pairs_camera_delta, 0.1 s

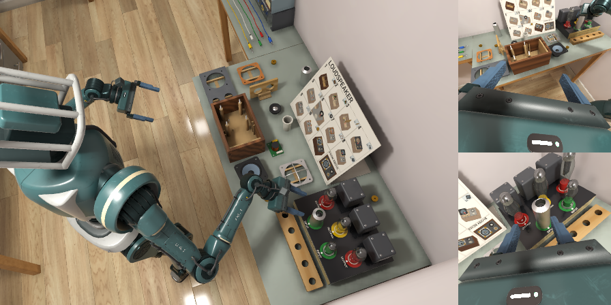R 251 178 1204, 85 37 36, -21 88 -42, 63. L -282 -179 1289, 92 21 34, -14 96 -23, 110. Base. Camera 1351, -9 -44 -89

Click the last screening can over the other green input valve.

R: position x=+0 y=+0 z=+0 | L: position x=+0 y=+0 z=+0 | base forward=+7 left=+0 turn_left=+0.8
